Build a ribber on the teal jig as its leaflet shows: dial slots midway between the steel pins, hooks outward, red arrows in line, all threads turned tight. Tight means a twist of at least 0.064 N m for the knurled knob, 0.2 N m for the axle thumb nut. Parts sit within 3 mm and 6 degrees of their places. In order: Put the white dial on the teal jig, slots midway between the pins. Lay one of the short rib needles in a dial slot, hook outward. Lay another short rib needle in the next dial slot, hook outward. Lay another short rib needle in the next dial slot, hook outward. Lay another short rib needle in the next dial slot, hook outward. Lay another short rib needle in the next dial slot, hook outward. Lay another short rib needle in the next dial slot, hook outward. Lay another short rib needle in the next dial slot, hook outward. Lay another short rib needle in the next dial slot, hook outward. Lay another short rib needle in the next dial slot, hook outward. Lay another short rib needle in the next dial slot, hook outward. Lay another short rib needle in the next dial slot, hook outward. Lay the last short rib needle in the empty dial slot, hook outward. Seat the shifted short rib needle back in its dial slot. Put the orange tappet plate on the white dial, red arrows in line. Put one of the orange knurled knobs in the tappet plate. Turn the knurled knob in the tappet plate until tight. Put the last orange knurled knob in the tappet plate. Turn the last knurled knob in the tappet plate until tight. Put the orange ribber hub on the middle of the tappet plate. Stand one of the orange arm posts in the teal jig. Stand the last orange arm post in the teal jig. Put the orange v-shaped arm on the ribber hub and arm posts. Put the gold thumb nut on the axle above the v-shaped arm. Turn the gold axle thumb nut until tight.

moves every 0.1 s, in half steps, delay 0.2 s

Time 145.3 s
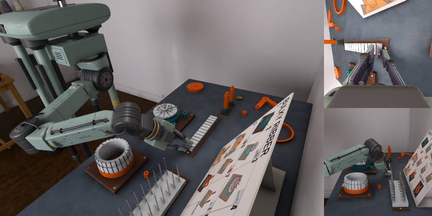C534 R508620366565571529454566441018e382598366

R496502497517500485500
R499502498511500490500
hold
hold
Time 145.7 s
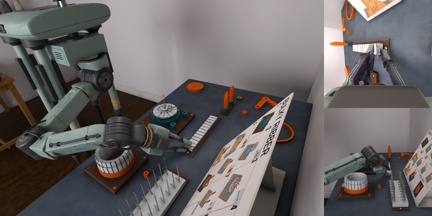C534 R507621365572560534461576449018e379608369

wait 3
R501502502
R502502504
R503502505
R504500503
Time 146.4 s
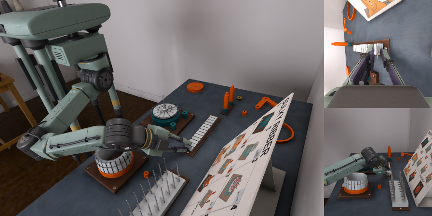C534 R507621366572560534461576449018e379608369

hold
hold
hold
hold
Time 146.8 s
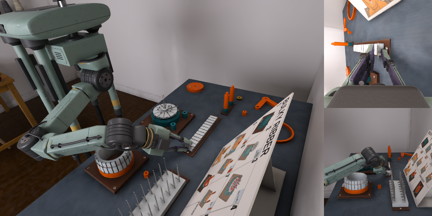C534 R508621366572560534461576449018e380608369

hold
R500498500
hold
R501496502
R501496502
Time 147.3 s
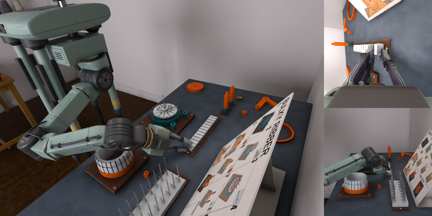C534 R508621366572560534461576449018e380608369

R502494504496496506500
R504494503492494515500
R506494504488490521500e532436473
R507496505488488526500
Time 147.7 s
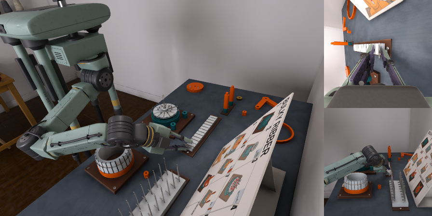C534 R508620367568565534458573446018e382604367

R508496507488486530500
R508496507487486533500
R507496505487488533500
R509498505487488533500
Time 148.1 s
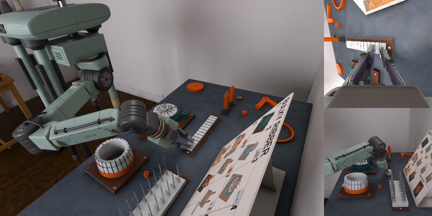C534 R510619368550580533450558435018e392589362

R509500505490488534500e574434488
R506502504492490533500
R503500501494494521500
R501500502497498508500
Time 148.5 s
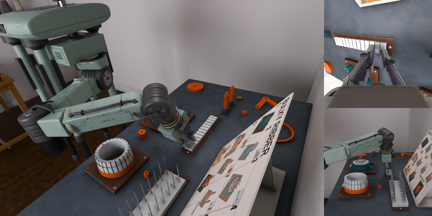C534 R512619369526592530444540427018e406576359

hold
R500500500
hold
hold
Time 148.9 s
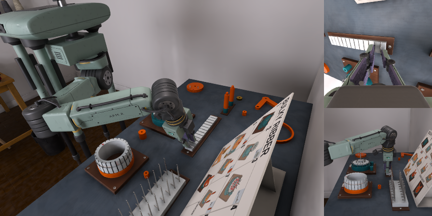C534 R512619369523593529443537426018e409574359

hold
R501500502492500506500
R503502505482500513500
R505502506477500518500
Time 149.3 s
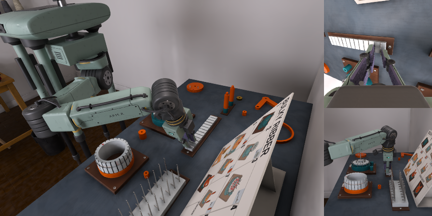C534 R512619369521594528443535426018e409573359

R505502506477500518500
R504502505478500515500e536454509
R504502505478500515500
R505500506480500514500
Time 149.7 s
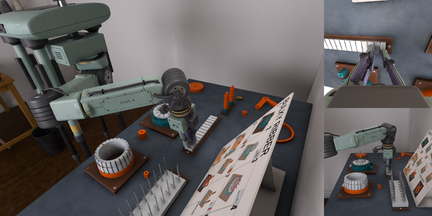C534 R513619370511598514440518422018e415567360

R503500505482500513500
R502500504489500510500
hold
hold
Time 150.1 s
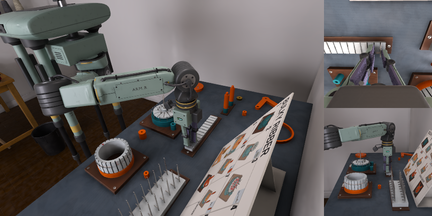C534 R513619372500600500439500421018e423559362

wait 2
R501502497500500500496
R502502495
R500502496
hold
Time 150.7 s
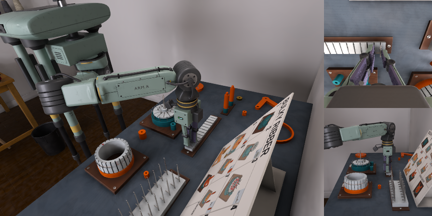C534 R513620371500600500439500421016e424559362

R500504500
R500506500
R500506500
R500504500
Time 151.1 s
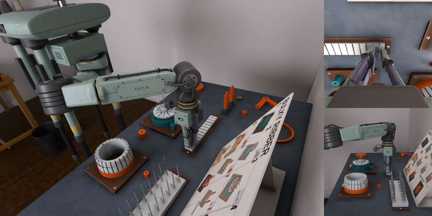C534 R514620371500600500439500421014e424559362

hold
hold
hold
hold
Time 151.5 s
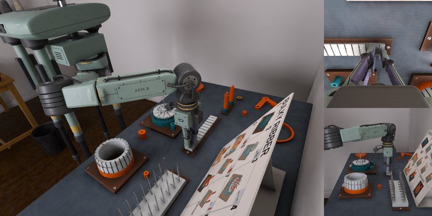C534 R514621371500600500439500421014e423560362

hold
R499500498500486500500
R499500498500472500500
R497500499500464500500
R498500501500464500500e497504499
R498500501500464500500
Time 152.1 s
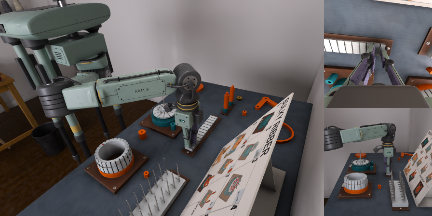C534 R513621370500600500453500412014e423561361

R500502500500466500500
R500502500500464500500
R500502500500464500500
R499502498500464500500e499504498
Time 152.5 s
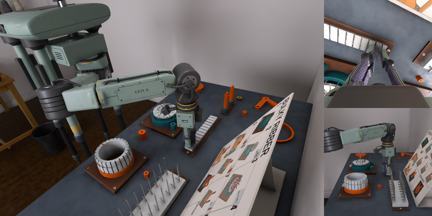C534 R513621371500600500477500403014e423563361

R499502498500466500500
R499502498500466500500
R500502500500464500500
R500502500500464500500
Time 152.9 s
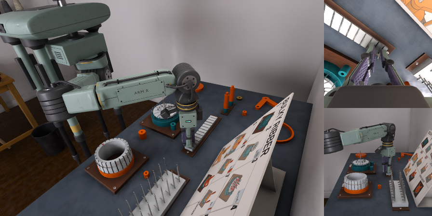C534 R513621370501600500503500400014e423564361

R500502500500466500500e502506499
R500502500500480500500
hold
hold
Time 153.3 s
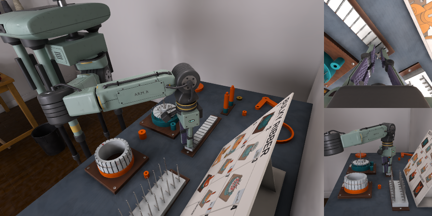C534 R513621370501600500525500403014e423565360

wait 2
R500500500
R500496500500502500505
R502494499500508500500
R504496500500518500500
R507498501500528500500
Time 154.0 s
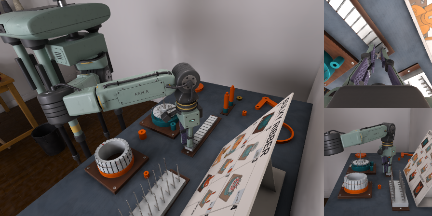C534 R513620370501600500524500403016e423565360

R508500503500534500505e509484505
R508500503500536500500
R507500501500534500500
R507500501500530500500
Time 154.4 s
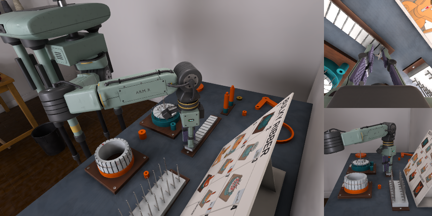C534 R515620371500600500500500400024e424563361

R505500502500524500500
R503500501500514500500
hold
hold
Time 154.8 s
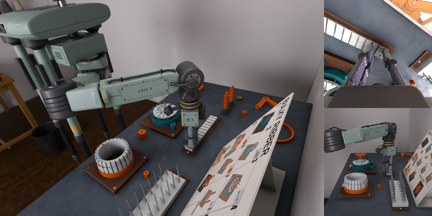C534 R516620371500600500483500401024e426562361

hold
hold
R500500496500500500493
R499500494
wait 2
R500502500
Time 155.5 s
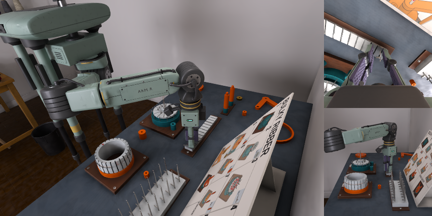C534 R516620370500600500483500402017e425562361

R500504500
R500506500
hold
R500502500
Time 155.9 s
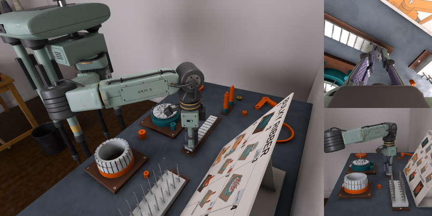C534 R516620370500600500483500402017e425563361

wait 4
R500502500
hold
R499502498
R498502496500498500500
R500502496500488500500
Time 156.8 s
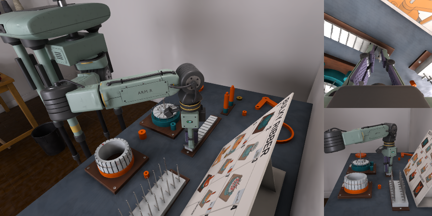C534 R516621370500600500483500402017e425563361

R502502495500478500500
R503502496500474500500
R502502499500474500500e500500500
R501502502500484500500
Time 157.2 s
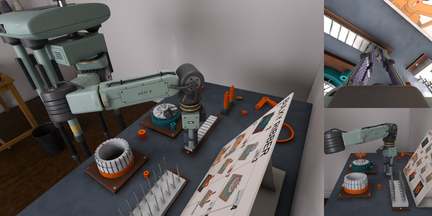C534 R515621369500600500493500400017e425564361

hold
R499502503
R500502504
R500502504
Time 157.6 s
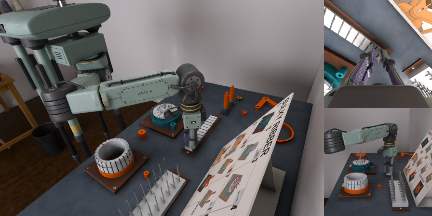C534 R516621369500600500502500400017e425564361

R501502506500498500500
R501502506500488500500
R499502507500478500500
R498502505500474500500
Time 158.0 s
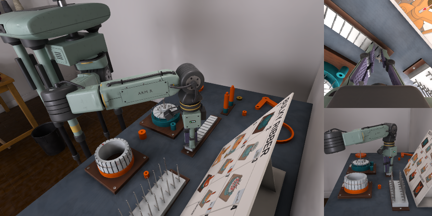C534 R516621370500600500506500400017e426564361

R497502504500472500500
R497502504500472500500
R498502505501472502500
R498502505501472502500e500502500
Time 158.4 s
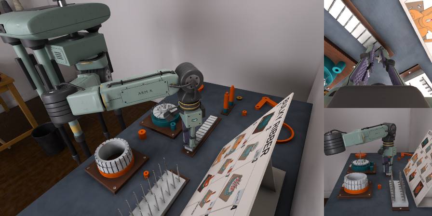C534 R515621371501600500525499403017e425566360

R497502504500472500500
R495504504500472500500
R495504504503474501500
R497504504503484501500
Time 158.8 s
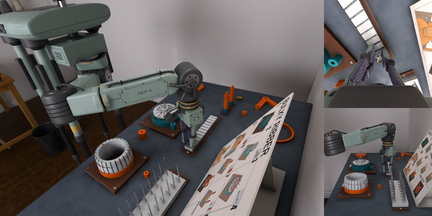C534 R515621372501600499544499410017e425566360

R498504501
hold
hold
hold
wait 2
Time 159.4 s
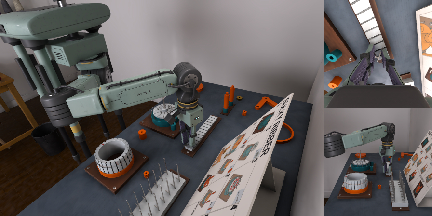C534 R514621372501600500550500413017e425567360

R500500500
R500498500
R500494500
R500492500
R497494499501504497500
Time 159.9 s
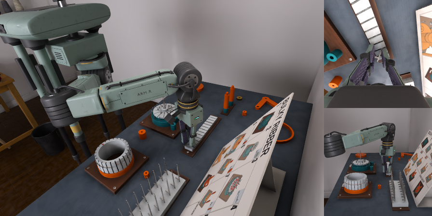C534 R514620372500600500550500413017e425567360

R494496496503512492500e477500498
R491498491505518488500
R489500487506522486500
R488502488507524483500
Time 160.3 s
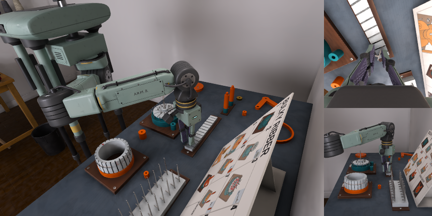C534 R513619371505600502543500410017e421567360

R486500489507526483500
R489498492505522487500e458508500
R495500494504516489500e472500502
R497500495e485504501
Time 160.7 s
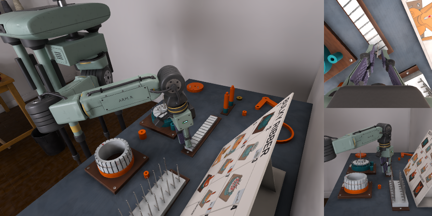C534 R511619369517598505527500404017e411571359

Re496504500
hold
hold
hold
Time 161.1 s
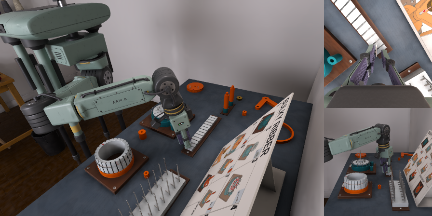C534 R510619368519598505524500403017e409571359

R500504500
R500506500
R499508498
R499506498
R501504497
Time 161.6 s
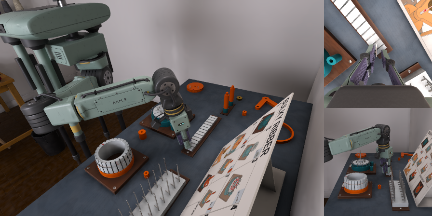C534 R510620368519598505524500403017e409571359

hold
R504500498500490500500
R504500498500478500500
R504500498500474500500
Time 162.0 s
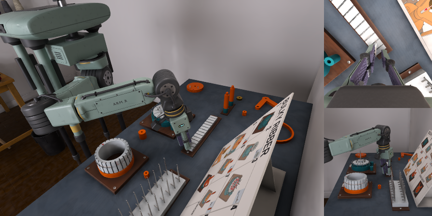C534 R510621368519598505525500403017e409572359

R504502498500474500500
R504500498500472500500
R504500498500472500500e506502499
R504500498500474500500
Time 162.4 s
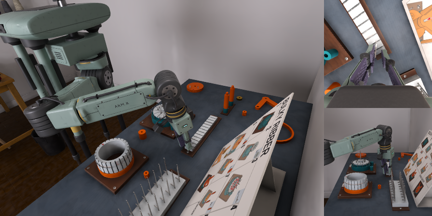C534 R511621367518598509542500409017e411575359

R503500496500474500500
R503500496500474500500
R504500498500474500500
R504500500500472500500
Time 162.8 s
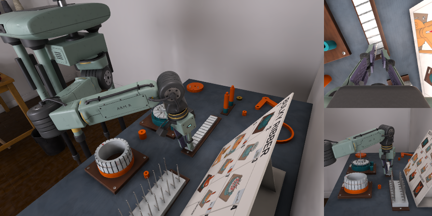C534 R512621367516598512559500420017e413575359

R504502500500472500500
R504500498500474500500e509498500
R504500498500474500500
R504500500500474500500
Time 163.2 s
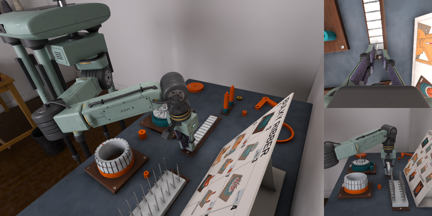C534 R513621367513598515574500433017e416577358

R504500500500474500500
R503500501500474500500
R502500499500476500500
R502500499499484498500
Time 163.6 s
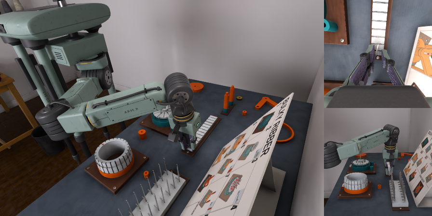C534 R513621367511598517585500447017e418577358

hold
hold
hold
hold
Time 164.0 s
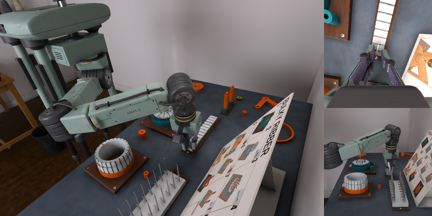C534 R514621367509598518590500457017e419578358

R500496500
R500494500498500501503
R500494504489502505500
R498498510482504509500e515468504
R495500513477504511500e516458506
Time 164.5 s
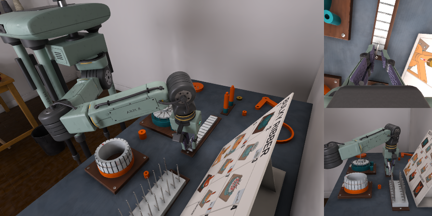C534 R514620367508599515590500457020e420577358

R495502512477504511500
R495504509484502508500
R497508504
hold
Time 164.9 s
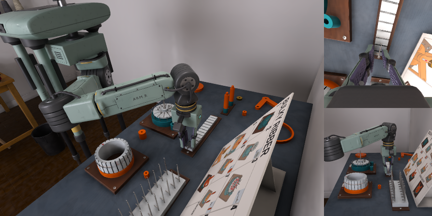C534 R513620369501600500589499454020e423570359

R496504502
R495500504
R495500504
R496500502
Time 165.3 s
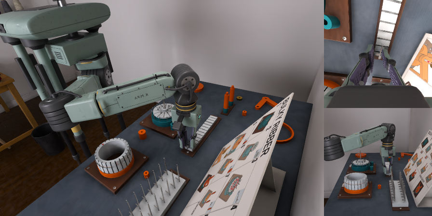C534 R512621370501600500589499454020e422570359

R494500501
R494500501
R495500503
R495502504
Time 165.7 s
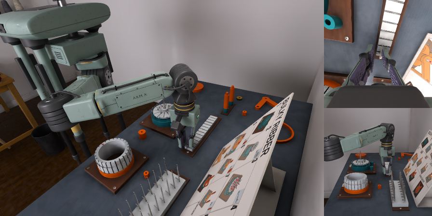C534 R511621370501600500589499454020e421570359

R495502504
hold
hold
hold
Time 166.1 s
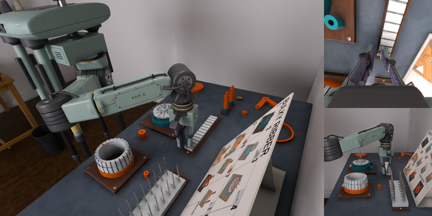C534 R510621371501600500589499454020e421570359

R500500500
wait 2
R502498499
R504496498
R502494499
R500494500501500502489
R495498504
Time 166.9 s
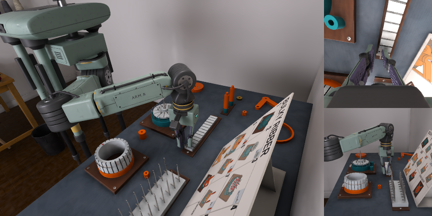C534 R510620371500600500589500454020e421570359

R495502507499500498500
R494504505495500489500
R495502503491500482500
R496500502489500478500e453504500
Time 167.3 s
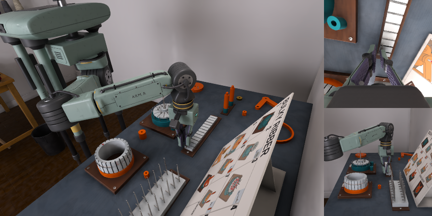C534 R510620371501600499589499454008e419570359

R498500501489500477500
R498502501489500477500
R496502502489500477500
R496502502489500477500
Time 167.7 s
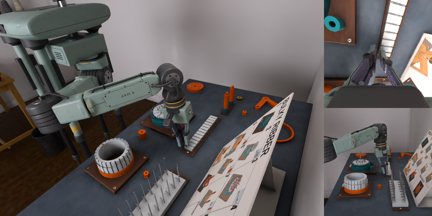C534 R509620372517598491587481455008e410572359

R498502501489500477500
R498502501489500477500e456516506
R496504502489500477500
R496502502489500477500
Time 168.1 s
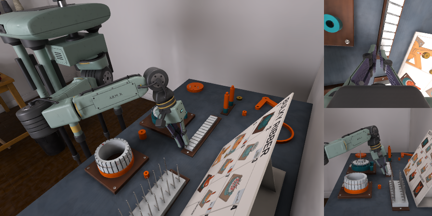C534 R509621372533593483582463458008e400576360

R496504502489500477500
R498504501489500477500
R498504501489500477500
R496502502489500477500
